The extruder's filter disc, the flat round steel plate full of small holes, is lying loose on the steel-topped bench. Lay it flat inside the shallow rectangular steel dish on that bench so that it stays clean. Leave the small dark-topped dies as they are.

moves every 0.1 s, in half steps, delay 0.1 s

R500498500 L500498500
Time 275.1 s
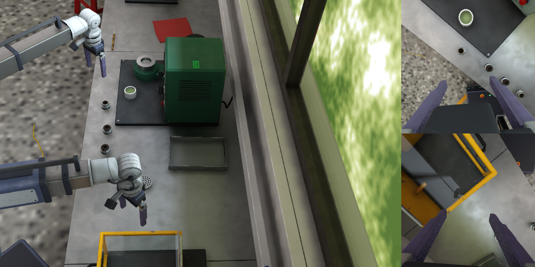C549 R469809428500600500426500567080e445746422 L417809595500600500574500433080e400746576

R500498503499496498500 L498498501500500497500
R502498506496490495500 L496498501501498494500
R505498514493476490500 L494498502502496489500
R509496523488464487500 L492496503503494483500
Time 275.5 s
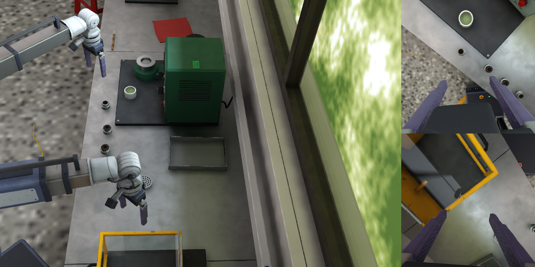C549 R470809429502600499423502564080e445746423 L417809595502600500575499434080e399746576

R515492534482448481500 L489494505504494478500
R517488544478438476500 L486490508506492474500
R519482553474430474500 L484486509508488470500
R518478559471426474500 L484482509508486467500
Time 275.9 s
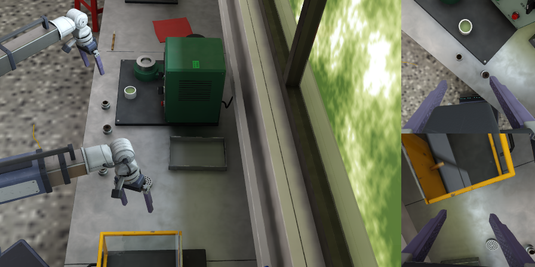C549 R473808436518598489407520530080e440746432 L415808597518598504577489437080e389746575

R518472566468424473500 L483478510508486467500
R516468570468422473500 L483474510508486467500
R511462576467422472500 L479470512509484469500
R507458581466424473500 L478466514509484469500
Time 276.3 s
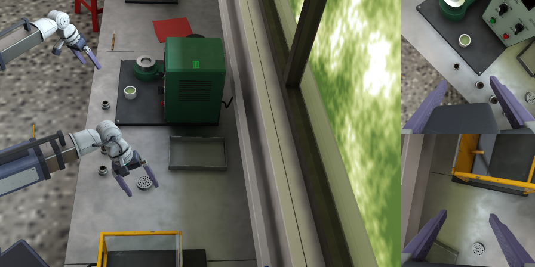C549 R477802450542590485411537474080e430746445 L411804599538592512579475444080e375746571

R502454588462424471500 L473462514509482469500
R496452594462424471500 L473460514509482469500
R488448595461424469500 L469456515509480469500
R481444600458426469500 L466454515509480469500
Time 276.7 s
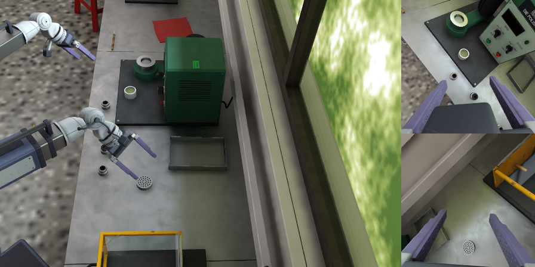C549 R477794467565576491445538425080e419746455 L407797601554581523578461452080e361746566

R472444602457428467500 L462452513510478470500
R468444602459432468500 L461452514512478472500
R462448594462438468500 L462454513511480475500
R461452583466446470500 L464458511508482477500
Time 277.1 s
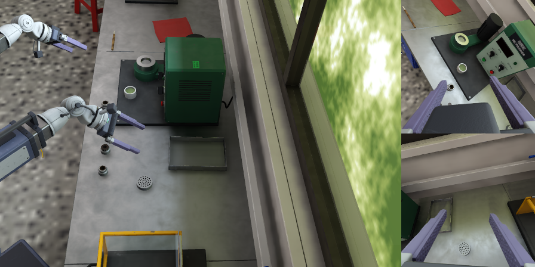C549 R471783488581559507495518402080e407746463 L399788604565567537576449460080e348746560

R467462563475460476500 L471468508505486484500
R477474544484472485500 L481478504503490488500
R488486524491484491500 L490486503
hold
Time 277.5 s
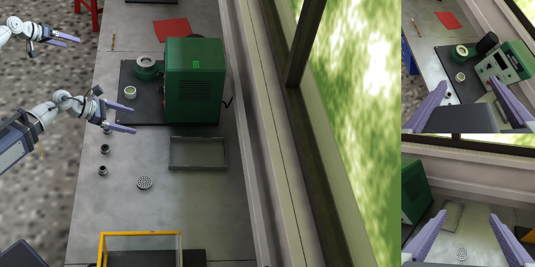C549 R465777499585549519521501402080e398746466 L394783606568558545573442464080e341746555

hold
hold
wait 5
R500502497 L500502500
R500508497e500512500 L500508500e500512497
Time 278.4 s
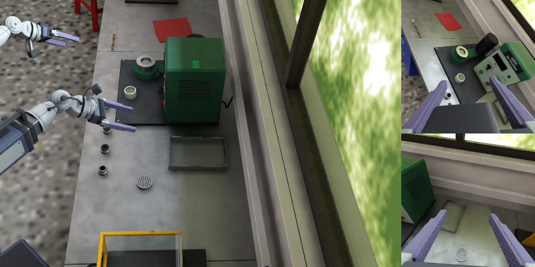C549 R465777500585548520523500403080e398746466 L394782606568558545573442464080e340746555

R500518500e500522500 L500518500e500522497
R500528500e498530501 L500526500e500530497
R500536500e498538501 L500536500e500538497
R500542500e500542500 L499542498e500542497
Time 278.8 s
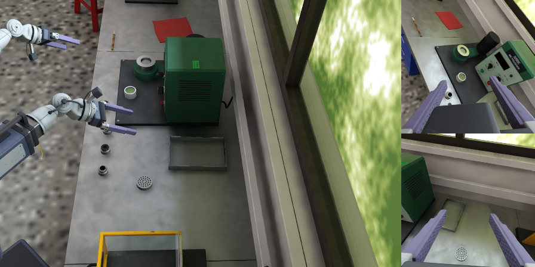C549 R465781500585548520523500403080e398750466 L394787606568558545573442464080e340750555

R500550500e501546502 L500550497e502546499
R500556500e503548500 L500556497502500499500e503548500
R500558497e503548500 L500556500e504548502
R500556497e503548500 L500554500e503548500
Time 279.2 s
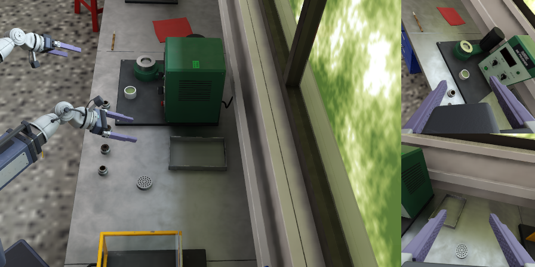C549 R465791500585549520523500403080e398759466 L394797606567558545574442465080e340759555

R499554498e501548502 L500554500e501548502
R500552500e501548502 L500552500e502548499
R500554500e501548502 L500554500e503548500
R500552500e501548502 L500554500e502548499
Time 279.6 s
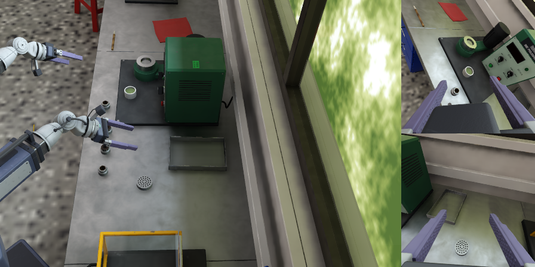C549 R465801500584550520523500403080e398769466 L394807606567559545574442465080e341769555

R500552500e500548500 L499554498e502548499
R500552500e500548500 L500554497e502548499
R500552500e501548502 L499552498e502548499
R499552498e500548500 L500554500e501548502
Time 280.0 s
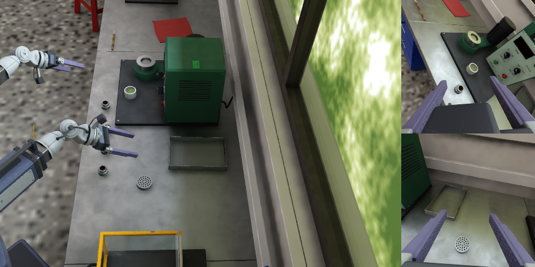C549 R465811500584550520523500403080e398779466 L394817606567559545574443465080e341779555

R499554498e500548500 L500554500e501548502
R500554500e501548502 L500554500e503548500
R500550500e501548502 L502552499e502548499
R502550499e500548500 L500552500e500548500
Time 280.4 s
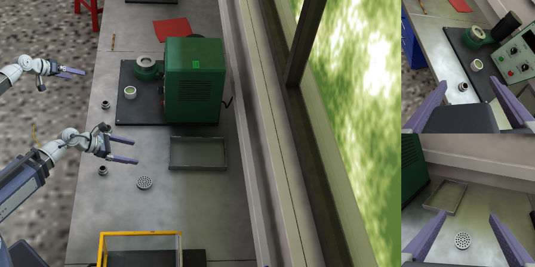C549 R465821500584550520523500403080e398789466 L394827606567559545574443465080e341789555

R499552498e500548500 L500552500e500548500
R500552500e501548502 L499552498e500548500
R500554500e501548502 L499554498e503548500
R502554499e501548502 L500554500e503548500
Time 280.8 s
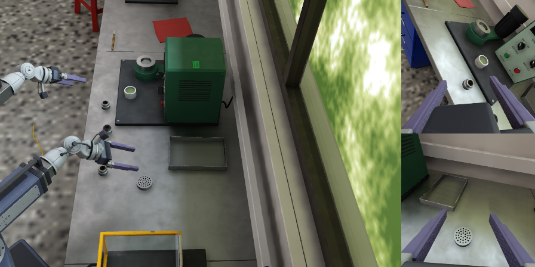C549 R465831500585550520523500403080e398799466 L394837606567559545574442465080e341799555

R502554499e501548502 L500556500e503548500
R500550500e500548500 L500552500e502548499
R500550500e500548500 L500552500e502548499
R499552498e500548500 L500552500e502548499
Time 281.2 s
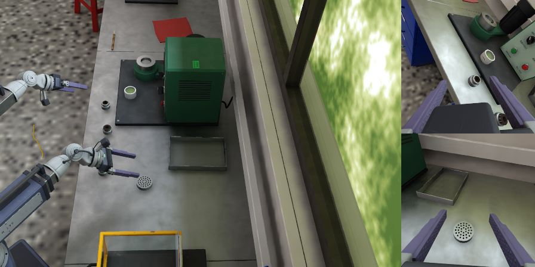C549 R465841500585550520523500403080e398809466 L394847606567559545574443465080e341809555

R499554498e500548500 L500554500e502548499
R500554500e500548500 L500554497e502548499
R500552500e501548502 L500554497e502548499
R500550500e500548500 L500550500e500548500
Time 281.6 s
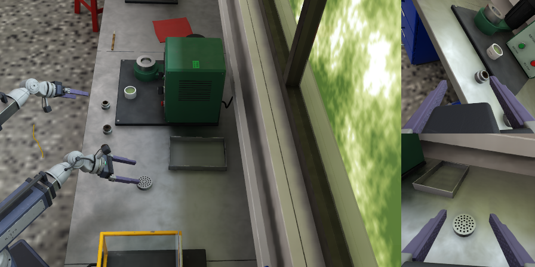C549 R465851500584550520523500403080e398819466 L394857606567559545574443465080e341819555

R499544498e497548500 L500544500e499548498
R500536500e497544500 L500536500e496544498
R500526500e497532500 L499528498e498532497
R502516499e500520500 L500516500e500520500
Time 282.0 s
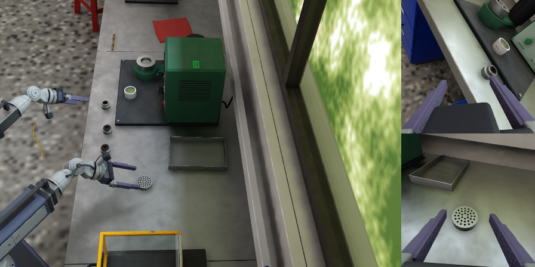C549 R465860500585548520523500403080e398828466 L394865606568557545573442464080e340828555

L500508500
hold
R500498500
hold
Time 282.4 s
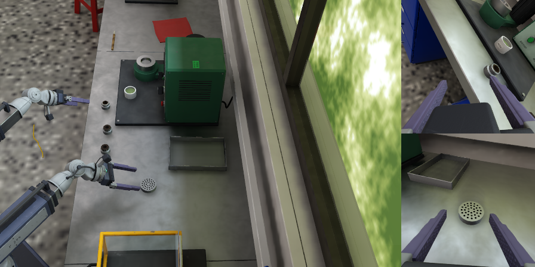C549 R465861500585548520523500403080e398831466 L394867606568558545573442464080e340831555

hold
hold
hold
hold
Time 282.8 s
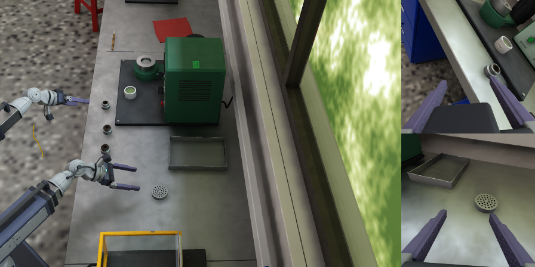C549 R465861500585548520523500403080e398831466 L394867606568558545573442464080e340831555

hold
R510498497
R525498494
R546498489
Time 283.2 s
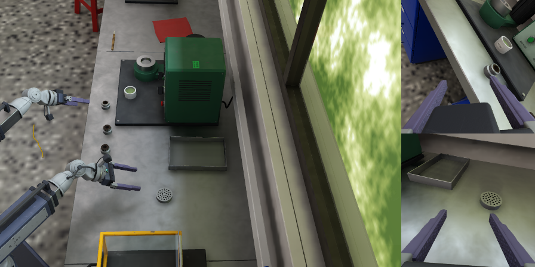C549 R466861499585548520523500403080e398831466 L394867606568557545573442464080e340831555

R563498481
R574500476
R577502474
R575506470498500504500
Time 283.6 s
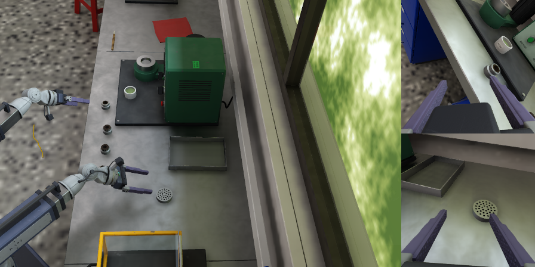C549 R478862496585549520523500403080e407831464 L394867606568557545573442464080e340831555

R569514470497500507500
R556520475498500511500
R538524480498500514500
R517524490496500515500
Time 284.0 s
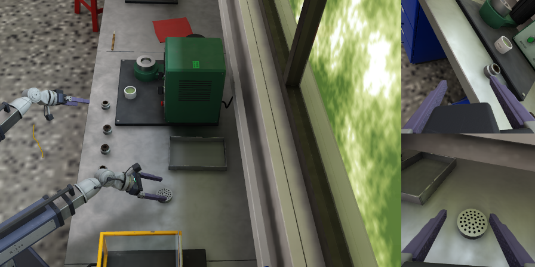C549 R491865491582554520523500403080e420831461 L394867606568557545573442464080e340831555

R504524495495500514500
R497520500497500512500
R496516498498500511460
R497510500499500506460
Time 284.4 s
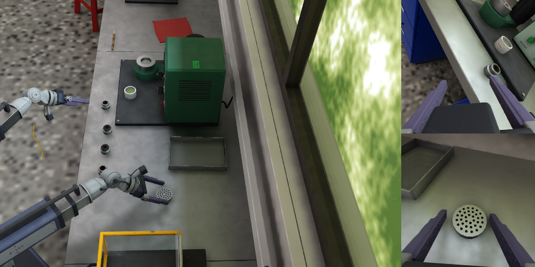C549 R492869490577561518523500403080e425831462 L394867606568557545573442464080e340831555

R499504498500502503460
hold
R500498500500500500500
R500498500500500500460
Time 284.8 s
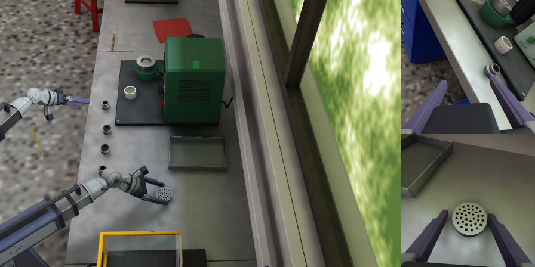C549 R492870490576563518523500403069e426831462 L394867606568557545573442464080e340831555

R500498500500500500460
R499498498500500500490
R499498498500500500490
R500498500500500500490
R500498500
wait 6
R500490500502500496500
R501482502503500490500
